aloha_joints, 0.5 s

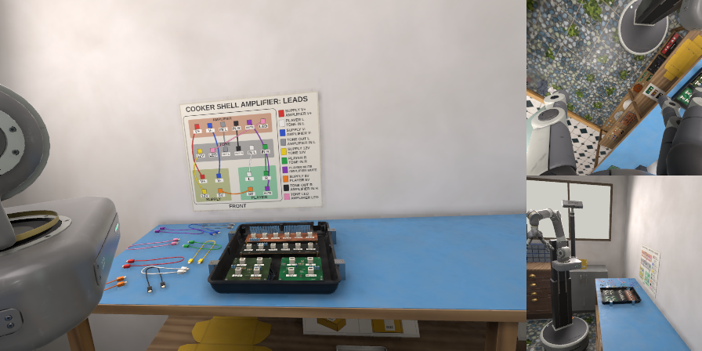R joints -32 -10 -75 101 -40 99 -161, 324 -329 528, 0 0 -100, 0 100 0, 152, tips 0 -93 176, 30 125 157, 0 90 178, -30 125 157. Torso joints 892. Base. Camera 243 -383 437, 33 92 -19, 93 -35 -8
[-0.562, -0.183, -1.306, 1.758, -0.704, 1.723, -2.814, 1.00, 0.000, -0.093, 0.176, 0.030, 0.125, 0.157, 0.000, 0.090, 0.178, -0.030, 0.125, 0.157, 0.892, 0.000, 0.000, 0.000]

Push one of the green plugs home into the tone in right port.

[-0.562, -0.182, -1.303, 1.758, -0.705, 1.723, -2.810, 1.00, 0.000, -0.092, 0.176, 0.030, 0.125, 0.157, 0.000, 0.090, 0.178, -0.030, 0.125, 0.157, 0.892, 0.026, 0.003, 0.249]
